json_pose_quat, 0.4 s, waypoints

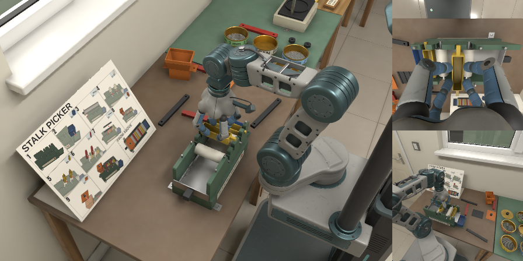R 376 98 185, 1 0 -100, 71 71 0, 38, tips 0 -28 157, 30 0 157, 0 29 157, -29 0 157. Camera 43 846 1115, 31 -58 -75, -88 -47 0
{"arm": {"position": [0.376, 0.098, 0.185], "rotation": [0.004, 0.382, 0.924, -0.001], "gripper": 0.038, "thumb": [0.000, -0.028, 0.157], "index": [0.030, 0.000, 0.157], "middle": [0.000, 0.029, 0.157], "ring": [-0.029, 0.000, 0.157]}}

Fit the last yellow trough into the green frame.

{"arm": {"position": [0.376, 0.098, 0.173], "rotation": [-0.001, 0.378, 0.926, 0.001], "gripper": 0.023, "thumb": [0.000, -0.018, 0.154], "index": [0.016, 0.000, 0.151], "middle": [0.000, 0.014, 0.151], "ring": [-0.014, 0.000, 0.151]}}
